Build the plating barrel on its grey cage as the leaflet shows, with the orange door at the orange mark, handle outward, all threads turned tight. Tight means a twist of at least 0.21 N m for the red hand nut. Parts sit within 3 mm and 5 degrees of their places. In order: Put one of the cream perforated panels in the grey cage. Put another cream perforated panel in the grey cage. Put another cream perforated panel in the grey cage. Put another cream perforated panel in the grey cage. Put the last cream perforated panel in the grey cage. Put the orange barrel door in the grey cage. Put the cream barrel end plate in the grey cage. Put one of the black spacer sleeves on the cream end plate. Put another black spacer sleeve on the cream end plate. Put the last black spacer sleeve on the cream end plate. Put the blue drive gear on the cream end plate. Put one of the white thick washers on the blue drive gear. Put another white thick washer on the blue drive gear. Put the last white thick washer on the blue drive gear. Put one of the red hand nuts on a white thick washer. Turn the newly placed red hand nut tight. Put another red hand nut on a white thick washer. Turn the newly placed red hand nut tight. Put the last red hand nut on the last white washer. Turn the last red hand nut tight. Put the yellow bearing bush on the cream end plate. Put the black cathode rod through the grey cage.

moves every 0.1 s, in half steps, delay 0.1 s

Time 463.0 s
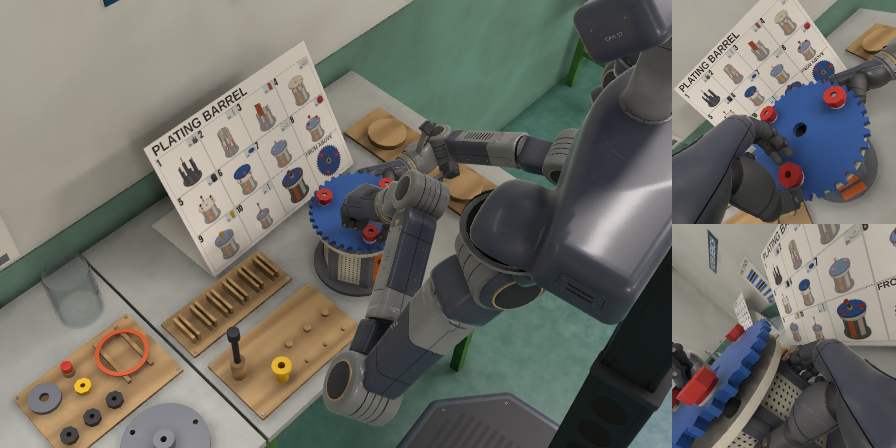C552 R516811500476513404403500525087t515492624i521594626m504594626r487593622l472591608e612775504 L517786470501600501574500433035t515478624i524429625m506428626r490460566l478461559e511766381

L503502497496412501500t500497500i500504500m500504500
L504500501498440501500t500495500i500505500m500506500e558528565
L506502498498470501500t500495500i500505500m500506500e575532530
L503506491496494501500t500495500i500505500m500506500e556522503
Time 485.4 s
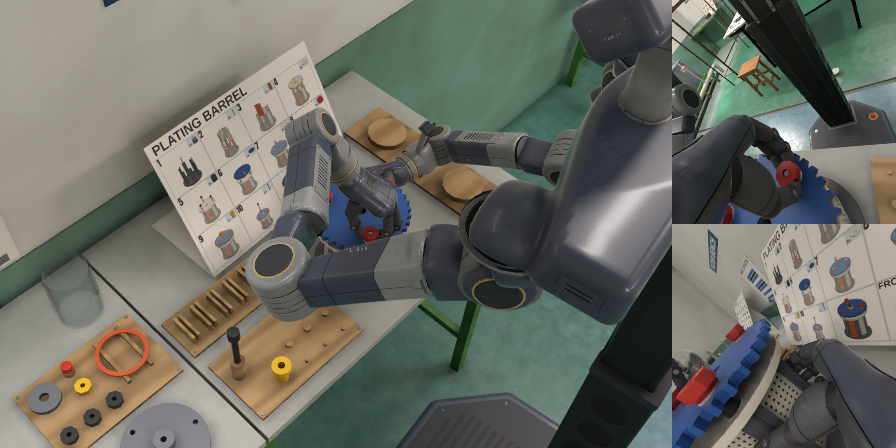C552 R516811500476513404403500524087t515492624i521594626m504594626r488594622l472591608e612776503 L517788469500600500404500527022t516473624i524437625m506435625r490457556l478459551e484732405

L503498501500556500500t500498500i500501500m500501500r500501500
L502498499501526502500t499501500i500499500m500499500
L501498497t498503500i500498500m500497500
Lt497504500i500497500m500496500
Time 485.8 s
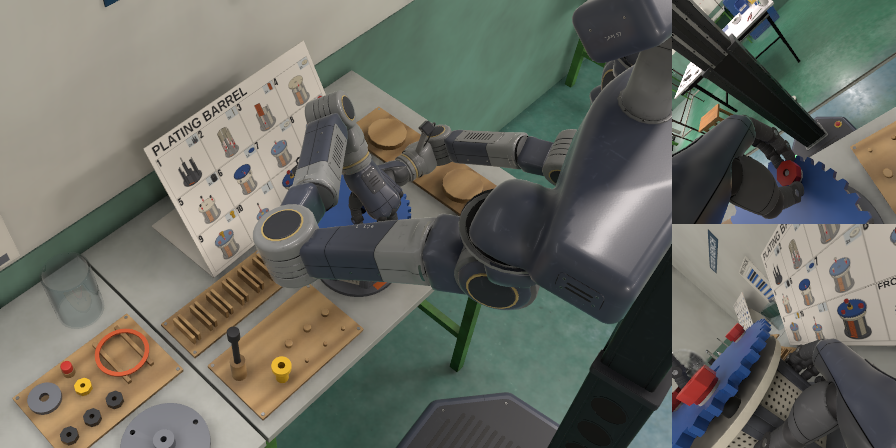C552 R516811500476513404403500524087t515492624i521594626m504594626r488594622l472591608e612775503 L517788470500600500426500567025t518474624i524435625m506434625r490458556l478459551e485729417

Lt498504500i500494500m500495500r500500502l500501501
Lt498503500l501502503
L502498499500494500500t499501500r500501505l501502505
L502500499500458500500m501499500l500501503e492504471
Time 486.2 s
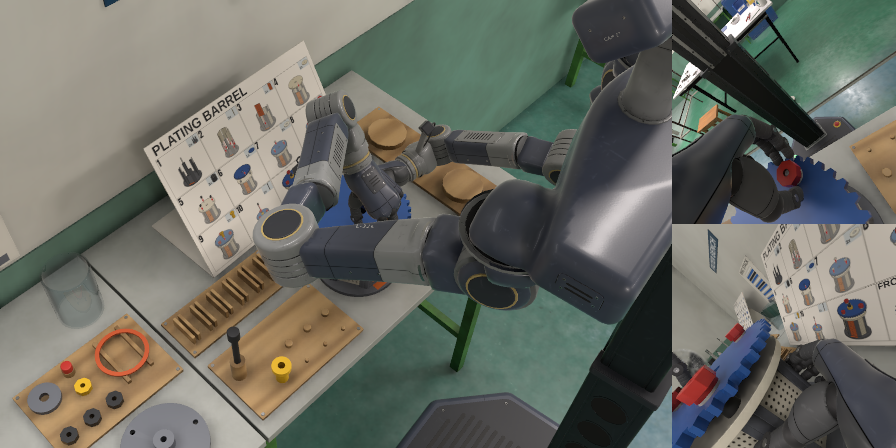C552 R516811500476513404403500524087t515492624i521594626m504594626r488594622l472591608e612775503 L517788470500600500425500566034t516478624i524429625m506429625r490458558l478460553e485729417

L503500497500420500500l500500502
L503500495500402500500r500502503l500500502
L501498497500400500500r500502503e499532403
L501498497500400500500r500501503
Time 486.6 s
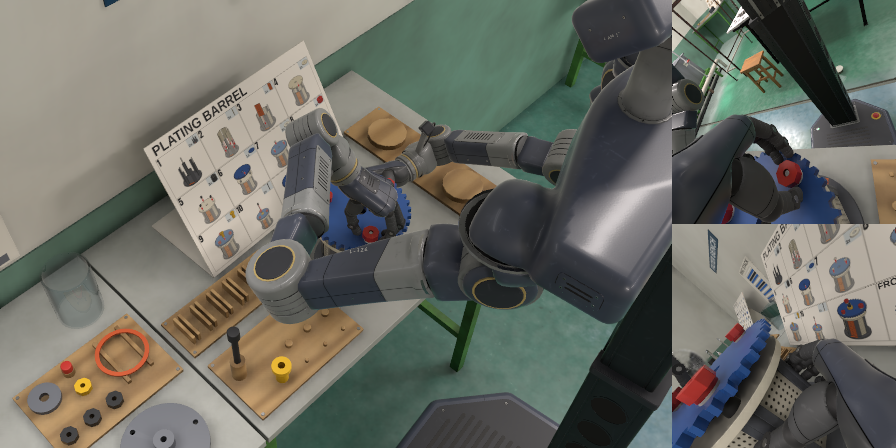C552 R516811500476513404403500524087t515492624i521594626m504594626r488594622l472591608e612775503 L517788470500600500403500523035t515478624i524428625m506429625r490460562l478461556e484733405

L501500497500400500500l501500502e513526401
L502500499502400499500r500499501
L504498499500400500500r500499501
L504498499500402500500r500499501l500500501e528518425
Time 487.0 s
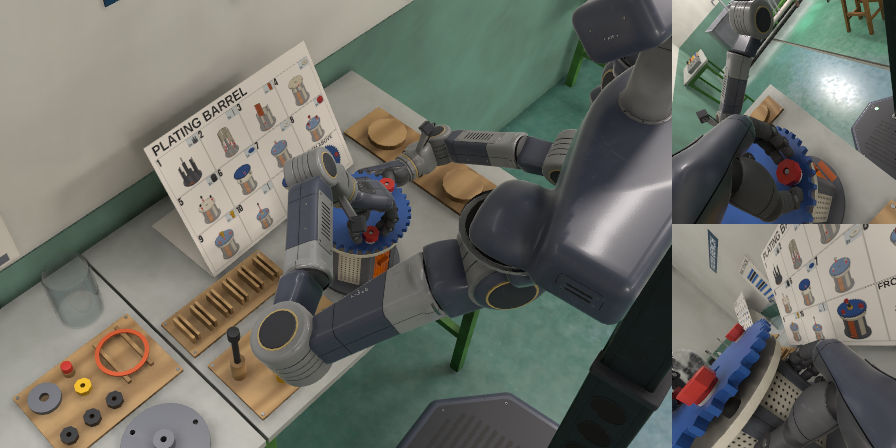C552 R516811500476513404403500524087t515492624i521594626m504594626r488594622l472591608e612775504 L517788470500600500414500450035t515478624i524428625m507429625r490461565l479461558e487739383

L502498499502408499500t500497500i500503500m500503500l500500501
L504498499502436499500t500488500i500512500m500511500
L504498499500468500500t500491500i500510500m500509500
L502498499500494500500t500493498i499503499m500503499
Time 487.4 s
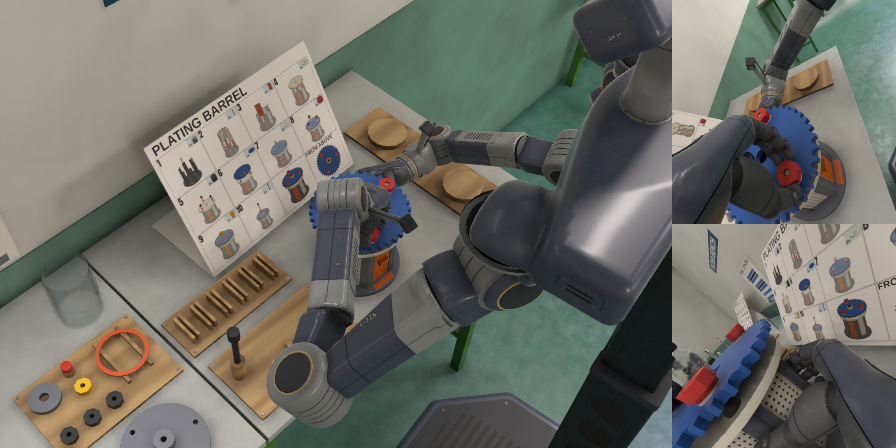C552 R516811500476513404403500524087t515492624i521594626m504594626r488594622l472591608e612775504 L517788470500600500461501408028t515475624i524432626m507432625r490460566l479461559e493743370

L500500500500508500500t502483494i498504497m499507496r500500497l500500498
L499500498500514500500t502478492i498506497m499508495l501500497
L502498499500514500500i499508497m499509496r500500497
L502498499501516502500t502477492i499510497m500511495r500500497l501499497
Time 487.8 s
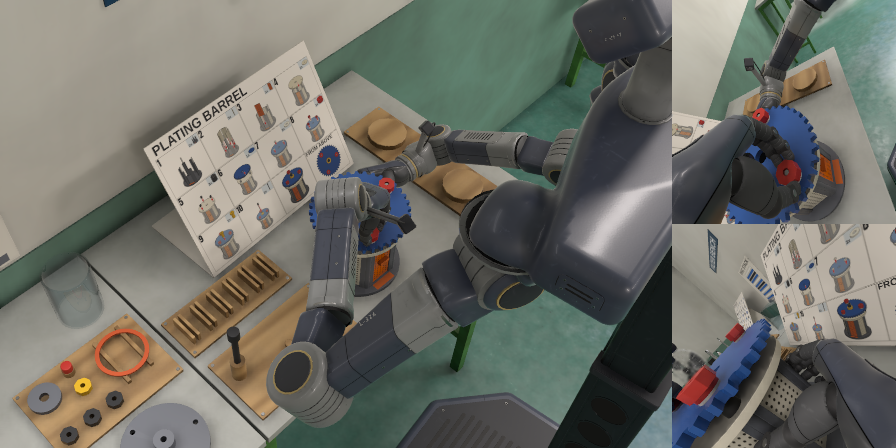C552 R516811500476513404403500524087t515492624i521594626m504594626r488594622l472591608e612775504 L517788470501600500459500409022t516471624i524435625m506434625r490460564l479461558e493743371

L502498499501522502500t501475491i498511497m500512495r500500497
L502498499498548501500t500476492i498511497l500500498
L502498499498578501500t499476491r500500497l500500498
L502498499500590500500t498475490i499513496l500500498
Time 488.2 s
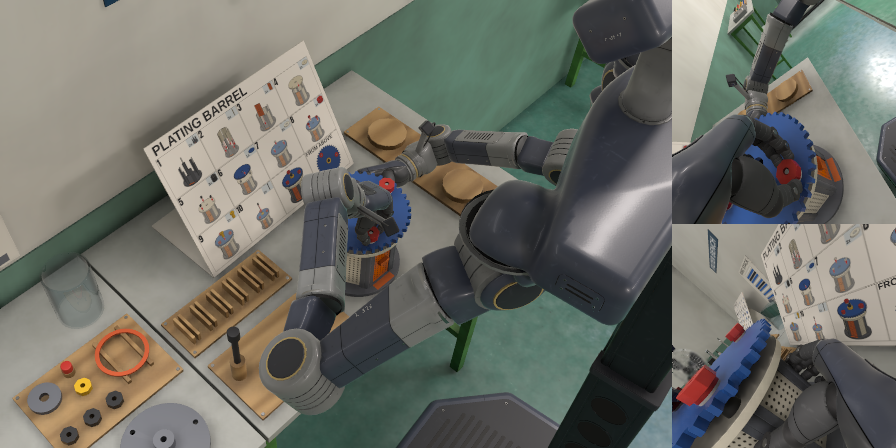C552 R516811500476514404403500524087t515492624i521594626m504594626r488594622l472591608e612775504 L517788470499600499434499424021t518470624i523434625m506434624r490460560l479460555e490741374

L504498499502586499500r500499497l500499498e475476576
L504498499500578500500l500499498
L504498499500570500500t495475491
L504498499500560500500t493475491r500499499l500499499
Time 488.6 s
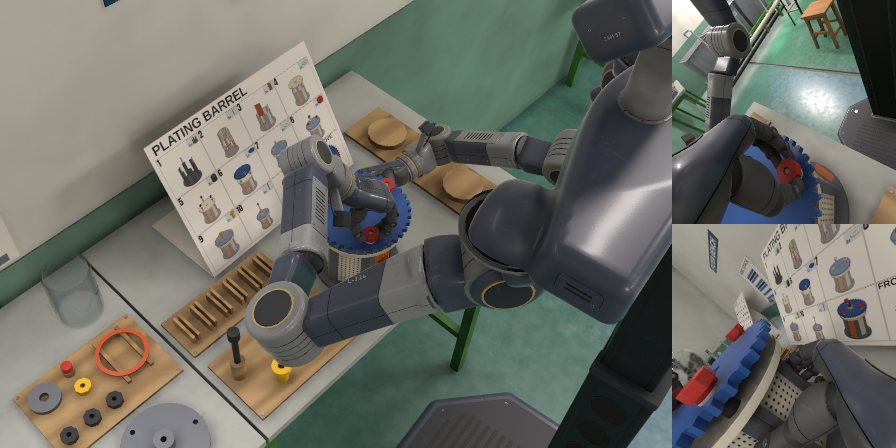C552 R516811500476513404403500524087t515492624i521594626m504594626r488593622l472591608e612775503 L517788470500600500403500476020t521470624i524434625m506435624r490459557l478459552e485736389

L503498497500548500500e494482551
L503498497500530500500t490475490m500510496r499499499
hold
hold
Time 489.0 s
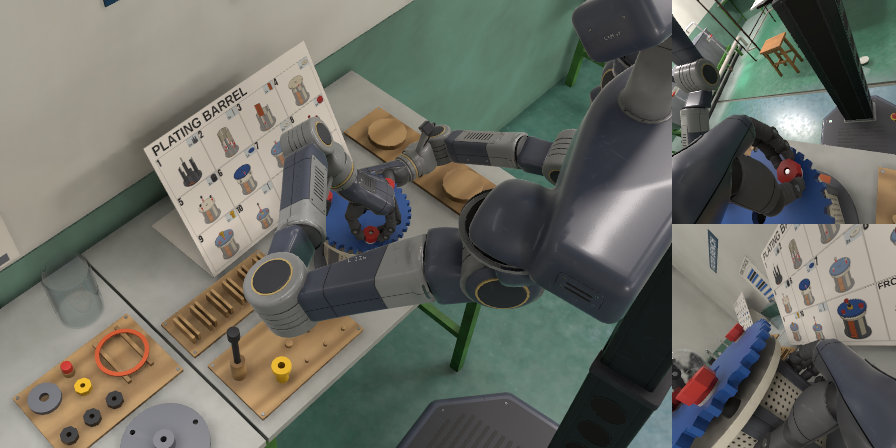C552 R516811500476513404403500524087t515492624i521594626m504594626r488593622l472591608e612775503 L517788470500600500400500505020t522470624i524434625m505436624r490458556l478458551e483733399

L503498497500522500500t488475490r500498499
L503498497500538500500
Rm499493500r499495501 L504498499500528500500
Lt486475489
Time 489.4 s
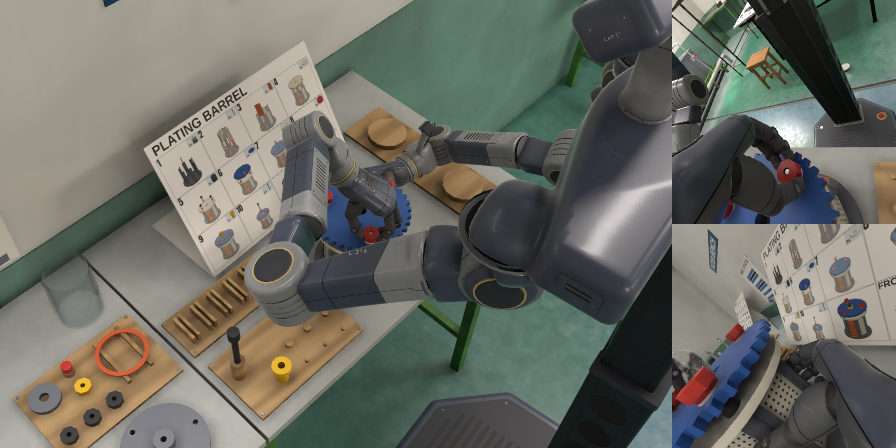C552 R516811500476513404403500524087t515492624i521593626m504594626r488593622l472591608e612775503 L517788470500600500402500518020t522470624i524434625m505436624r490457556l478458551e484733403

hold
Rr500497500
Lt493481493i499510497m501507497
Lt496493498i500503499m500503499
Lt500501500i500499500m500499500
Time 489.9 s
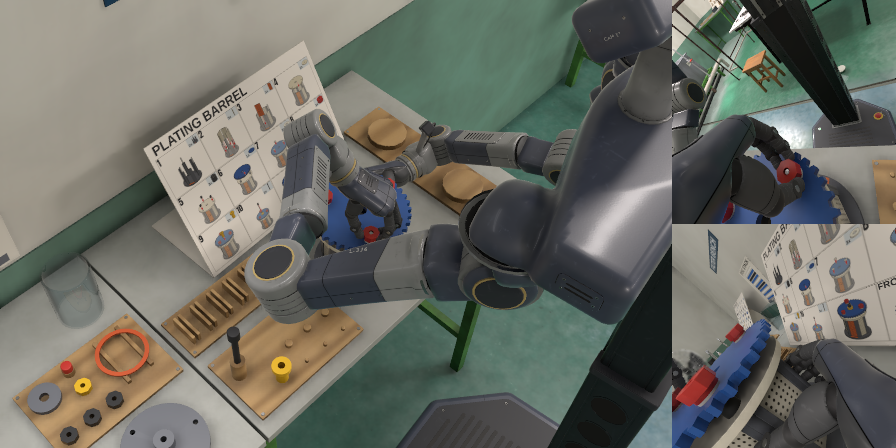C552 R516811500476513404403500524087t515492624i521593626m504593626r487593622l472591608e612775503 L517788470500600500402500522020t522470624i524434625m505436624r490457556l478458551e484732404

L501498497t499502500i500498500m500498500
Lt499503500i500496500m500496500
Lt499503500i500495500m500496500
Lt495505500i500497500m501495500r500502504l501502502
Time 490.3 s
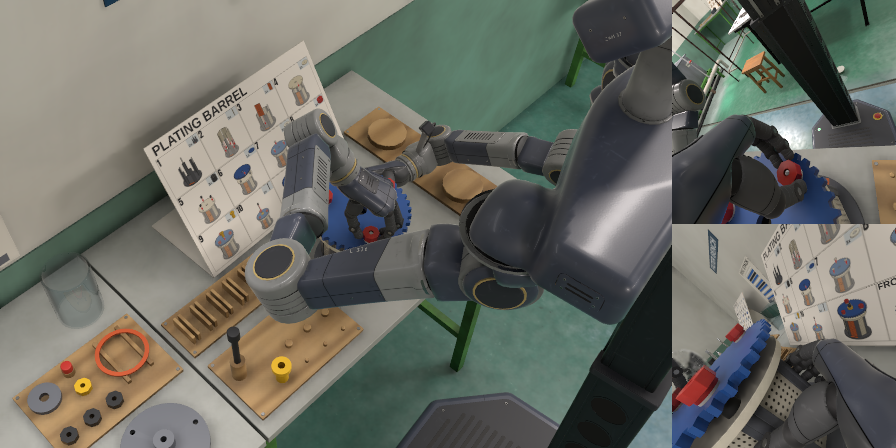C552 R516811500476513404403500524087t515492624i521593626m504593626r487593622l472591608e612775503 L517788470501600500403501523025t523473624i524432625m505434624r490457556l478458551e484732404

Lt494504500l501502503
L502496499t495506501i500497501m501495501r500502507l501502506
L501476497501496502500t497509501i500492501m501491501r500500504l500501505
L501458496501492502500r500500502e491480492
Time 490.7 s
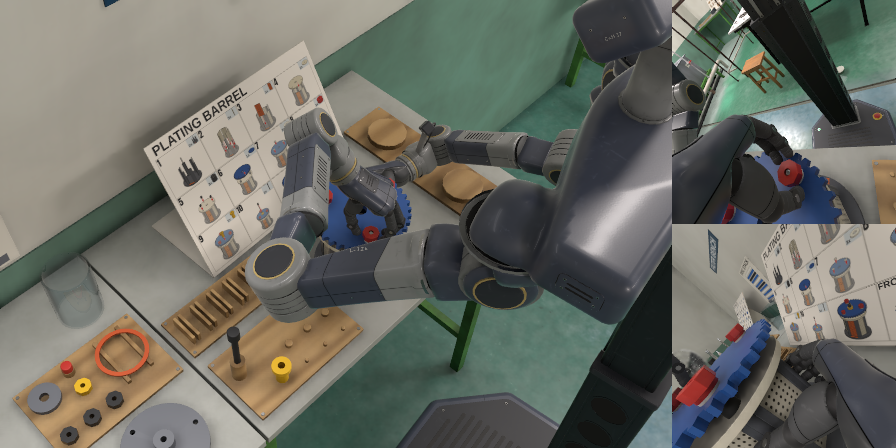C552 R516811500476513404403500524087t515492624i521593626m504593626r487593622l472591608e612775503 L517787470500600500403500523037t517479624i524427626m506427625r490459561l479461556e484732405

L491460486500480500500i500495500m500495500r500500502l500500502e491482472
L481472475499468498500t499502500r500500502l500500502
L472492461500464500500
L467510452500462500500r500500502
